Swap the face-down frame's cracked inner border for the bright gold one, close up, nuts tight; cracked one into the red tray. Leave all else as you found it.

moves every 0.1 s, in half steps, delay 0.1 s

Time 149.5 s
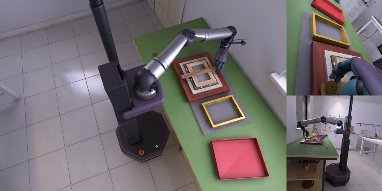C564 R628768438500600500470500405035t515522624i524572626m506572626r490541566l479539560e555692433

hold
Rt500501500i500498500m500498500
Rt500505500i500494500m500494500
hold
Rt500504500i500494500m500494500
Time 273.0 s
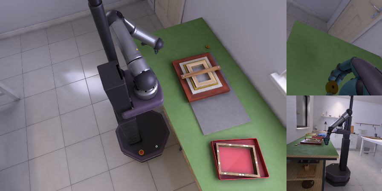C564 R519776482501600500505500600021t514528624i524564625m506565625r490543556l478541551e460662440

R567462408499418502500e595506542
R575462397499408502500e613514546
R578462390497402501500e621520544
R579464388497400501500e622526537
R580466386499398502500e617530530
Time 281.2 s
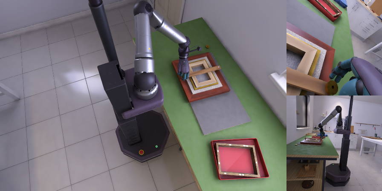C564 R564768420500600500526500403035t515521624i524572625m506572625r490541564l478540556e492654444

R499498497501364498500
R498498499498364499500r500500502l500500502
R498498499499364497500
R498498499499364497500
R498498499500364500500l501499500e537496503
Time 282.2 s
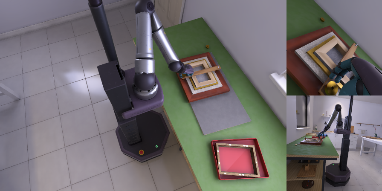C564 R564768421501600498576500565035t515521624i524572625m506572625r490541566l479539559e503653443

R496498494501364503500
R496498494501366503500e603554501
R498498495501366503500
R498498495501366503500e560552506
R499498493501364503500
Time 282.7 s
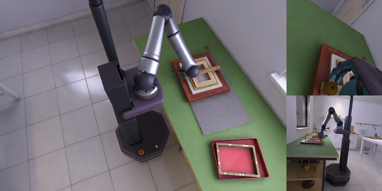C564 R564768421502600499486501599035t515521624i524572625m506572625r490541566l479539559e523663444

R499500493500364504500
R501500494498364504500e509544513
R500498496499364502500
R499498497499366502500e469540525
R499498497499366502500
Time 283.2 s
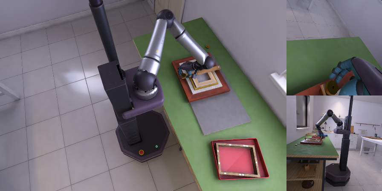C564 R563768420501600500408501540035t515521624i524572625m506572625r490541566l479539559e524671448

R501498498499366502500
R501498498500366500500
R501498498498366499500e412514523
R499498497498372499500
R498498499498410499500
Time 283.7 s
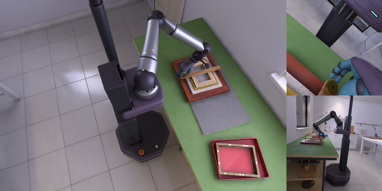C564 R564768420500600500416501445035t515521624i524572625m506572625r490541566l479539559e509675452

hold
R501500498500484500500
hold
R499500497
hold
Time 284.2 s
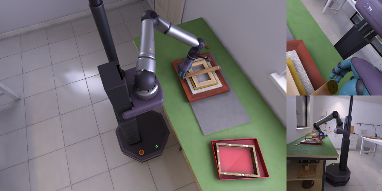C564 R564768421500600500430500429035t515521624i524572625m506572625r490541566l479539559e504675453

Rt500505500i499494500m500495500
hold
Ri500494500m500495500
Rt500504500i500494500m500495500
Rt500504500i500499500m500495500
Rt501500500i500498500m500499500
Rt501507498i499495498m500497498r500500499
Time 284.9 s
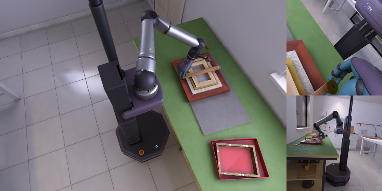C564 R564768421500600500430500429025t515526625i524566626m506566626r490541566l479539559e504675453

Rt501514496i499491497m500494497r500500497l500500498
R499500497500524500500t501513497i499492498l501500497
R499500497500568500500i499492498r500500497
R499498497500608500500t501513497m500494498r500500497l501501497e578502488
R499498497500628500500r500500497
R499498497502634501500t502515496i498491498m500493498r500500497l500500498
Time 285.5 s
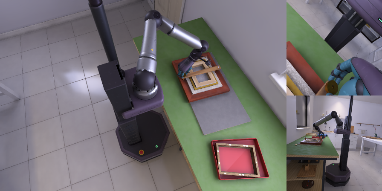C564 R564768420501600500407500463022t514528624i524565625m506565625r490540562l479539555e514675451

R499498497502636501500t503517495i498490497m499492497r500500497l500500498
R499498497503636499500t504518495l500500498e556476474
R499498497503636499500r500501497l500501498
R499498497503636499500m500492497e522470482
R499498497502636501500l500501499
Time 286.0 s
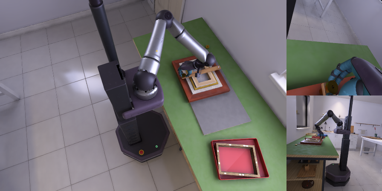C564 R564768420501600499420501559021t515528624i524564625m506564625r491541558l479540552e525670446

R499498497502636501500r499501499l500501499e493462487
R499498497503636499500
R499498497501636498500e453456496
R499498497501636498500r500501499l500501500
R499498497501636498500e408452500
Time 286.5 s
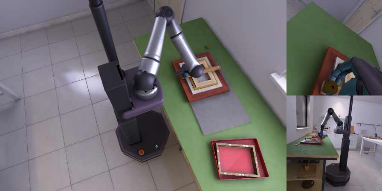C564 R564768421500600500509500600021t515527624i524564625m506564625r490542557l478541551e520661444

R499498497501636498500
R499498497501636498500e370450490
R499498497501636498500e363452482
R499498497501636498500
R499498497501636498500
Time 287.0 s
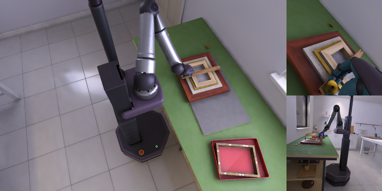C564 R564768420500600500589500545021t516527624i524564625m506563625r490543556l478542551e495650442

R499498497500636500500
R498498499500636500500t500519494m500495498
R497498501500636500500e466514505
R497498501500636500500
R497498501497636501500
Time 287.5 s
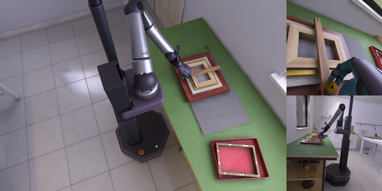C564 R564768420501600501585500448021t515527624i524564625m506563625r490543556l478542551e484648440

R498498499499636502500
R498498499499634502500
R498498499499634502500
R500498500499634502500
R500498500501636503500
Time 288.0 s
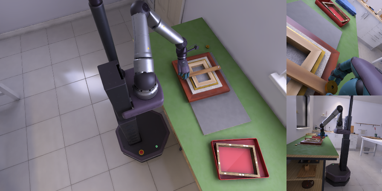C564 R564768420502600500501500400021t514527624i524564625m506564625r490543556l478542551e497657446

R500498500501636503500
R501498498501636503500
R501498498501634503500
R499498497502634501500
R499498497502610501500
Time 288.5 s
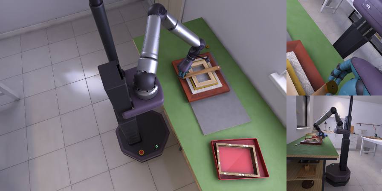C564 R564769420501600499415501447021t514527624i524564625m506564625r490543556l478542551e519661445

R499498497502568501500
hold
R499498497502508501500t504519494
hold
hold
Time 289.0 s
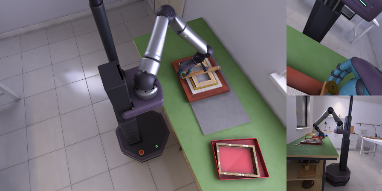C564 R564769420501600500401500485022t514527624i524564625m506564625r490543556l478542551e525660442

R499498497500500500500
hold
hold
hold
R499498497500490500500t503516496i498492498m500495499
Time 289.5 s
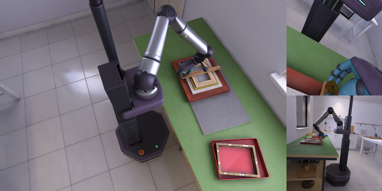C564 R564769420500600500401500486022t515527624i524564625m506564625r490543556l478542551e525660442

R499498497500476500500t501507498i499497499m500498499
R499498497500438500500t500499500i500501500m500501500
R499498497500402500500t499497500i500503500m500503500
R499498497500376500500t499496500i500505500m500505500
R501500498500366500500t499496500i500507500m500507500r500500503l501498502e404494521
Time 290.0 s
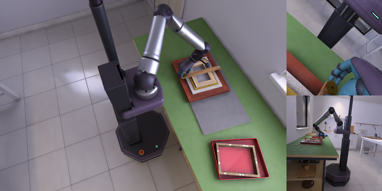C564 R563768420500600500418500442028t515523624i524567625m506566625r490543556l478542551e517660445

R501498498500362500500t500497500i500505500r500499504l500499502
R504498497498362499500t500499500r500497504l501498506
R503498499499362497500t500501500r500498505l500500504
R503498499499362497500r500499505l500499502
R503498499498362499500r500500504l500500502
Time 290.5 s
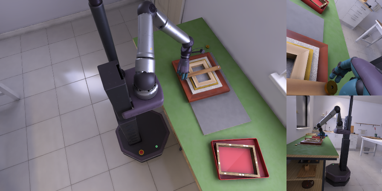C564 R563769420500600501504501400035t515521624i524572625m506572625r490540563l478540556e496655445

R503496499498362499500
R502498501498360499500r500500502
R500498500499360497500l500500501
R499498502499362497500l500500501
R499498502499362497500
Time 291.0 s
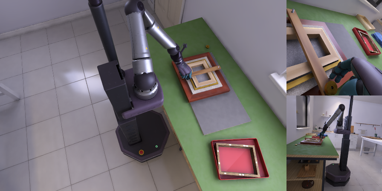C564 R564769420500600500587500451035t515522624i524572625m506572625r490540566l478540558e484648440

R499498502500362500500
R499498502500362500500l501499501e561518517
R497498501500362500500
R496500500500362500500e607550532
R494500499502362501500
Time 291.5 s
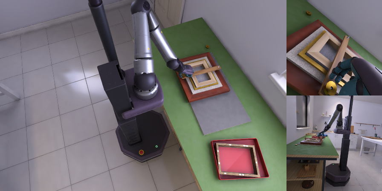C564 R564768420501600499588500547035t515522624i524572625m506572625r490540566l479539560e497651443

R494500499501362503500e629558516
R496500498501362503500
R497498496501362503500e604556503
R498498495501362503500
R498498495501362503500e563554505
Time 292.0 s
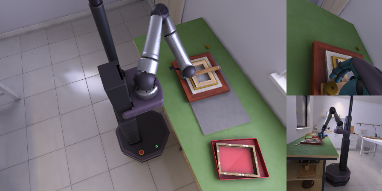C564 R564768421501600499507501600035t515522624i524572625m506572625r490540566l479539560e520662445

R498500495501362503500
R498498495501362503500e524550510
R498498495501362503500
R500498496499362502500
R499498497499364502500e470540523
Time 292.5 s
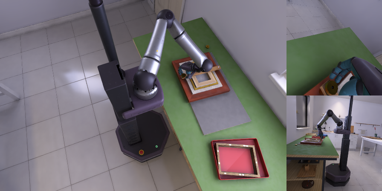C564 R564768421501600500419501558035t515522624i524572625m506572625r490540566l479539560e525672447

R501498498499364502500
R499500497499364502500
R499500497500364500500
R499500497498366499500e410514522
R500498500498372499500
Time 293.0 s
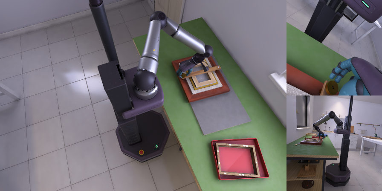C564 R564769420501600501407501462035t515522624i524572625m506572625r490540566l479539560e512677452

R500498500497410501500
R500498500499452502500
R499498497500484500500
hold
hold
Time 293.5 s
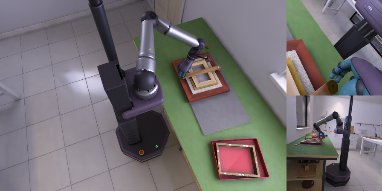C564 R564768421500600500430500429035t515522624i524572625m506572625r490540566l479539560e503677453

hold
hold
Rt500505500i500495500m500496500
hold
Ri500494500m500496500
Rt500504500i500494500m500496500
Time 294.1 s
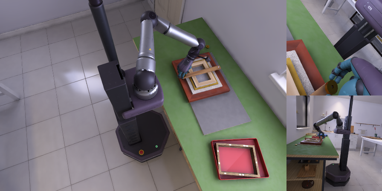C564 R564768421500600500430500429027t515526624i524568626m506568625r490540566l479539560e503677453

Rt500499500i500494500m500496500
Ri500500499m500496500
R501500498t500501500i499498499m500501500
R501500498t501509498i499494498m500498499r500500499l500500499
Rt501514497i499491498m500495498r500500497l500500497
Rt501512497l501500497
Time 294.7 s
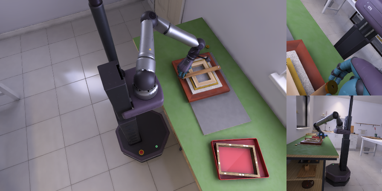C564 R564768421500600500429500429023t515527624i524565625m506566625r490540566l479539559e503677453

R499498497500508500500t501513497i498491498r500500497
R499498497500544500500m500495498r500500497l501501497e532506498
R499500497500588500500r500500497
R499500497500620500500r500500497l500500498
R499500497502632501500r500500497l500500498
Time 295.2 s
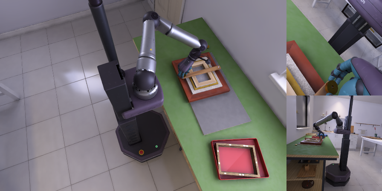C564 R564768420501600500411500455022t514527624i524564626m506565625r490540561l479540555e512677452

R499498497503636499500t503515496i499491497m500494498l500500498e574484477
R499498497503636499500t504517496i498490497m500493498r500501498l500501498
R499498497502636501500t504518495i498489497r500501498
R499498497502636501500t504516496i498491498m500494498l500501499e533470479
R499498497502636501500t503514496m500495498r499501499l500501499
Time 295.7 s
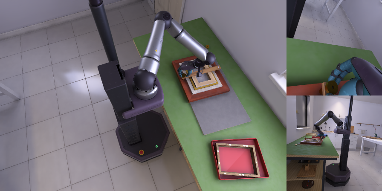C564 R564768420500600499414501551022t514528624i524564626m506564625r491540558l479540552e525672447

R499500497503636499500t503516496i498490497m500494498
R499498497503636499500t503518495i498489497r499501499l500501499e486458488
R499498497501636498500t503519494m499493497r500502499
R499498497500634500500e442456500
R499498497501634498500i498489496
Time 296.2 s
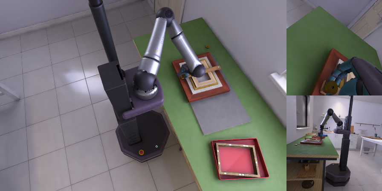C564 R564769421500600500499500600022t515527624i524564626m506564625r490542556l478542551e521663445

R499498497501636498500e398450498
R499498497501636498500
R499498497501636498500e366448486
R499498497501636498500
R499498497501636498500e378458472
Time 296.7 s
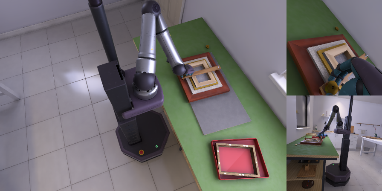C564 R564769421500600500584500554021t515527624i524564625m506564624r490543556l478542551e498652443

R499498497500636500500m500495499
R499498497500636500500
R496498498500636500500
R496498500497636501500e482518509
R497498501497636501500
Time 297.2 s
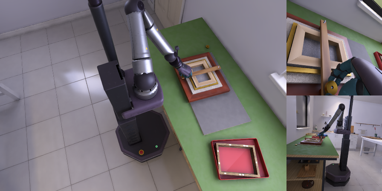C564 R564769420501600501590500457021t515527624i524563625m506563625r490543556l478542551e484648440

R497498501499636502500
R498498499499636502500
R498500499499636502500
R498500499499634502500
R498498499501634503500
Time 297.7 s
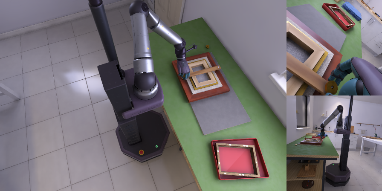C564 R564769420501600500510500401021t515527624i524564625m506563625r490543556l478542551e496657446

R500498500502634501500
R500498500502636501500t501519495
R499498497502636501500
R499498497502636501500t501516496i498490497m501496498
R499498497502628501500t501514496i499491497m501497498
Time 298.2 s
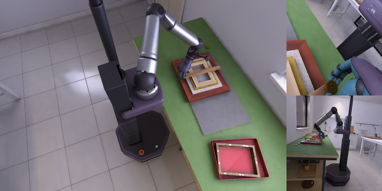C564 R564769420501600500421501439021t514527624i524564625m506563625r490543556l478542551e518661445

R500498500501590503500t502516495m500496498
Rt502518495i498490497m500495498
R498498499502514501500t503516496i498491498
Rt503513497i498492498m500496499
Rt503515496i498491497
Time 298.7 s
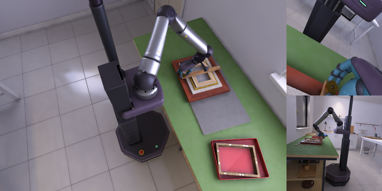C564 R564769421500600499401500484022t514527624i525564626m506564625r490543556l478542551e525661442

Rt503517495i498490497m500495498
R499498497500496500500t501509498i499495499m500497499
R499498497500490500500t499500500i500500501m500500499
R499498497500464500500t500498500i500502500m500502500
R497500496501424498500t500496500i500504500m500504500
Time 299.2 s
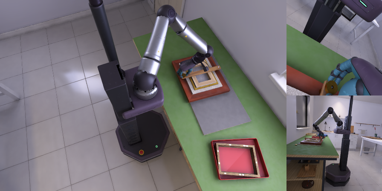C564 R564769421500600500402500481024t514526624i525565626m506565625r490543556l478542551e524661443

R499500497501392498500t500494500i500509499m500507500r500499502l500499501e430502523
R499498497500374500500i499507500r500497503l501498505
R499498497498368499500t501498500i499504500r500498506l500499504
R499498497498366499500t501501500i499500500m500501501r500499504l501498504
R499498497498366499500l500499504
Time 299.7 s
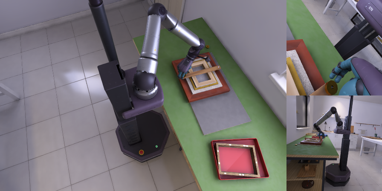C564 R564769420500600500446500416037t515520624i524573626m506572625r490540561l478540555e507659446

R501498498498366499500r500500502l501499504
R501498498498366499500r500500502l500500503
R499498497498366499500r500500502
R499498497498366499500r500500502
R499498497500366500500r500500502
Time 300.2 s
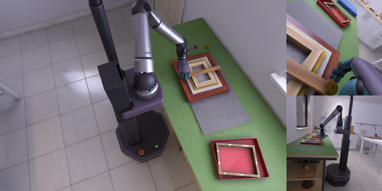C564 R564769420500600500541500409036t515521624i524572626m506572626r490540564l478539559e488651442

R499498497501366498500r500500502
R499498497501366498500
R498498499501366498500
R498498499501366498500
R496498498500366500500e562524523
